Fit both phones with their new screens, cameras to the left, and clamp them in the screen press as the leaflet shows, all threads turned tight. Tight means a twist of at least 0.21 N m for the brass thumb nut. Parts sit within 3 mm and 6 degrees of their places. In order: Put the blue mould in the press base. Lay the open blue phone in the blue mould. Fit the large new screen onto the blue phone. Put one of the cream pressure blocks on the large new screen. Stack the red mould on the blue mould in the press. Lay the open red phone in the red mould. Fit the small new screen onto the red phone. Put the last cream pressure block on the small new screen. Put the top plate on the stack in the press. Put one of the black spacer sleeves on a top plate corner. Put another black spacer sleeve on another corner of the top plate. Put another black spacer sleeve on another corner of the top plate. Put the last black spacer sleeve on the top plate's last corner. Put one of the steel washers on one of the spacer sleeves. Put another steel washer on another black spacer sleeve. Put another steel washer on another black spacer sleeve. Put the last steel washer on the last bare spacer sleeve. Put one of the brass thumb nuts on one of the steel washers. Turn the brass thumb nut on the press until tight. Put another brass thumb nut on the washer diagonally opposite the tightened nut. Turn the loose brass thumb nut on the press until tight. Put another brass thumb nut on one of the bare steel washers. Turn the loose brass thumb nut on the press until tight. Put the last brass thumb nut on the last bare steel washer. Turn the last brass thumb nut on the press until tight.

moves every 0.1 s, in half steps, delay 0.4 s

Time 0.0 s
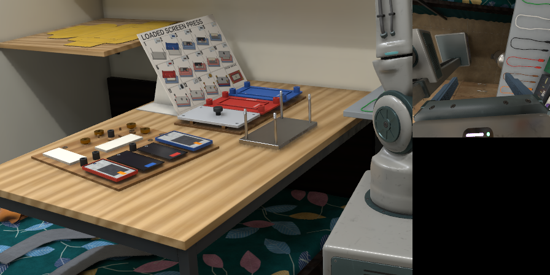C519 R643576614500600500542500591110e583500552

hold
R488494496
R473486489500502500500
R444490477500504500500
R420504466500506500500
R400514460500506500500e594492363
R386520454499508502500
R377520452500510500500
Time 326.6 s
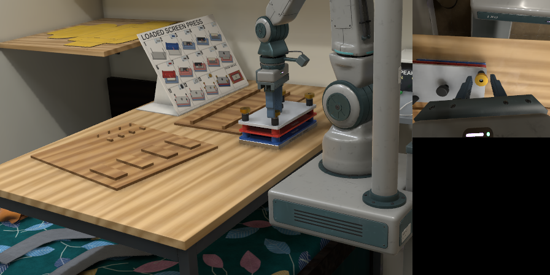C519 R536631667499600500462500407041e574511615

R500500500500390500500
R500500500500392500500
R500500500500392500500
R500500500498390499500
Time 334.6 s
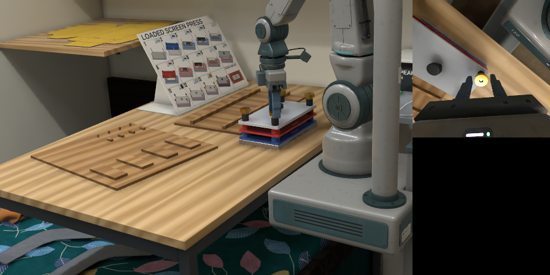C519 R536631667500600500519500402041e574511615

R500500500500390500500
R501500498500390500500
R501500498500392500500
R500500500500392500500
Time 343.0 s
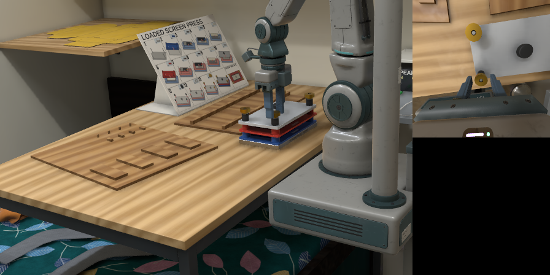C519 R537631667500600500555500583041e574511615

hold
R500500500
R501500498500500500460
hold
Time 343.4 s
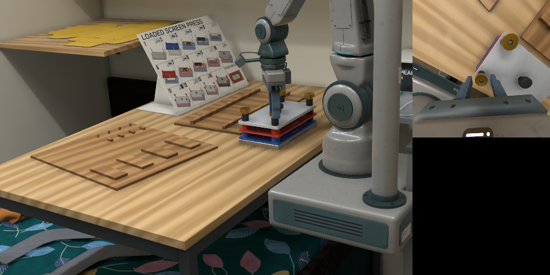C519 R536631666500600500492500600041e574511615

R500500500
hold
hold
hold
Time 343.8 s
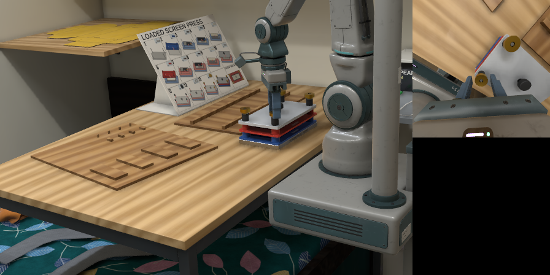C519 R536631666500600500490500600041e574511615

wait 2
R500500500500524500500
R500500500500568500500
R500500500500600500500
R500500500500610500500
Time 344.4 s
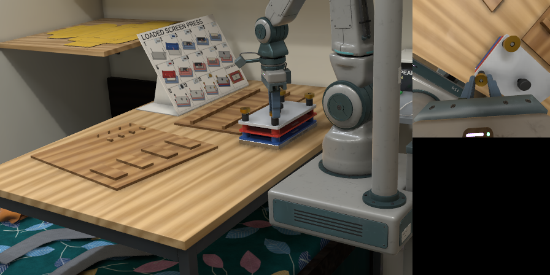C519 R536631667500600501490499600027e574511615

R500500500500610500500
R500500500500612500500
R500500500500612500500
R500500500500612500500
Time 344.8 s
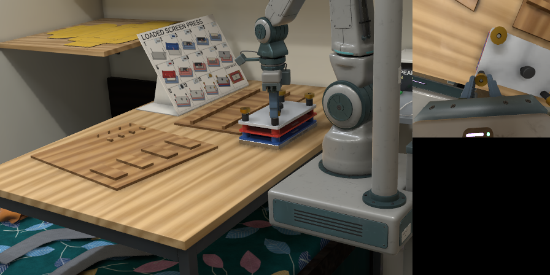C519 R536631667500600500531499595027e574511615

R500500500500612500500
R500500500500612500500
R500500500500612500500
R500500500500612500500
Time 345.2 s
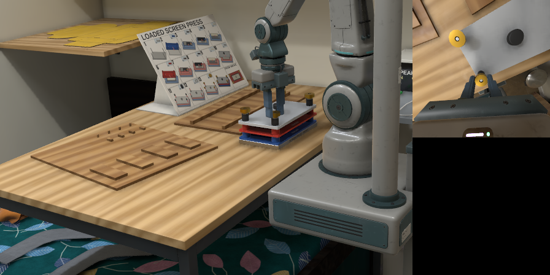C519 R536631667500600500590500544027e573511615

R500500500500612500500
R500500500500612500500
R500500500500612500500
R500500500500610500500
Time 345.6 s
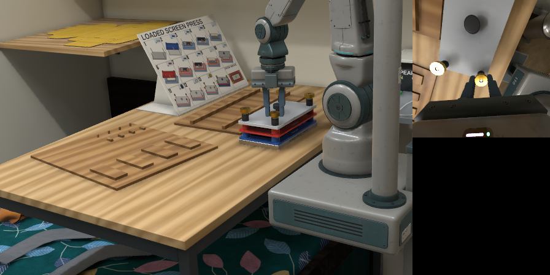C519 R536631667500600499594500466027e573511616

R500500500500610500500
R500500500500612500500
R500500500500614500500
R500500500500614500500
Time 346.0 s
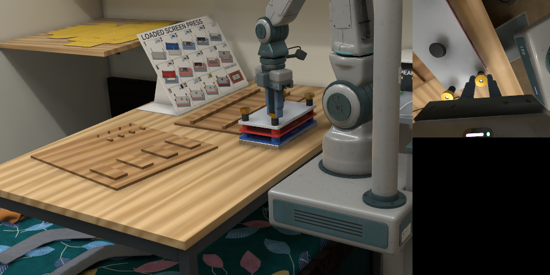C519 R536631667500600499540500409027e573511615

R500500500500592500500
R500500500500548500500
hold
hold
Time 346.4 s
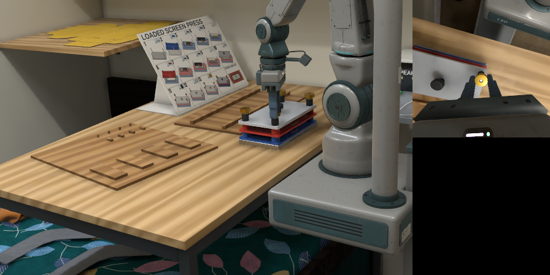C519 R536631667499600500464500407027e574511615

R500500500500502500513
hold
hold
hold
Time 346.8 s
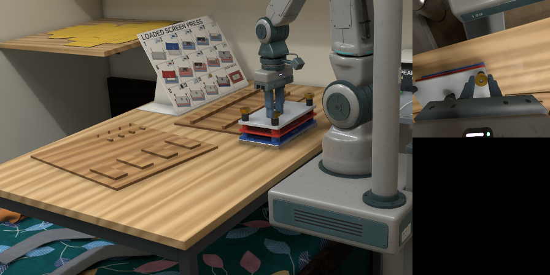C519 R536631667499600500430500429029e574511615

R500496500
R500478500
R500458500500496500538
R501442498500484500500
R501434498498468499500
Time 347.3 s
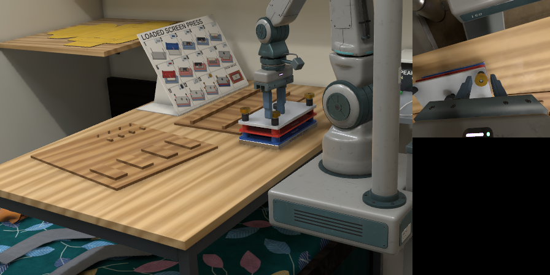C519 R536632667499600500429499429042e574511615

R500434500498450499500
R500438500500434500500
R500442500500426500500
R501444498500424500500
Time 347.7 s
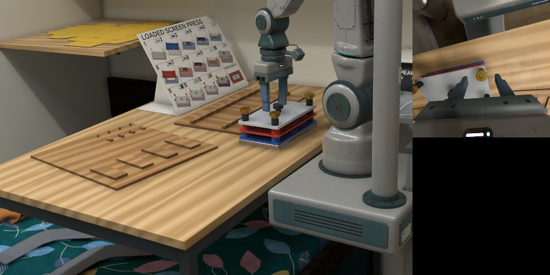C519 R536624666499600500433500426077e578511610

R500446500500424500500
R500448500500430500500e525502494
R502460501498448499500
R502474501498466499500
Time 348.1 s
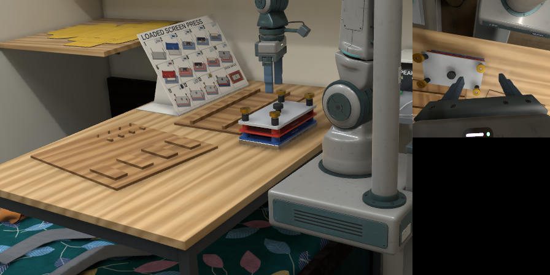C519 R536611666499600500470500405080e584511604

R500488500500482500500
hold
hold
hold
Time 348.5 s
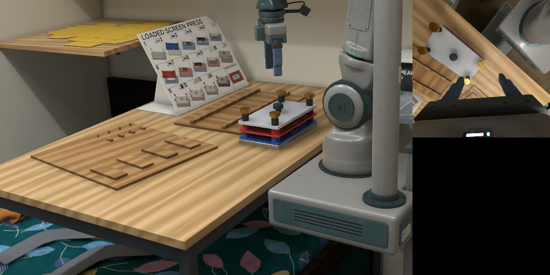C519 R537600667500600500521500402080e589512602

hold
hold
hold
hold
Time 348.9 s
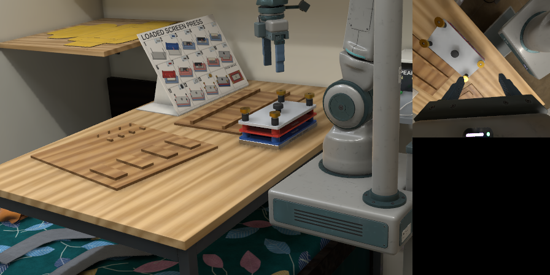C519 R536599666499600500526500403080e590512602

hold
hold
hold
hold
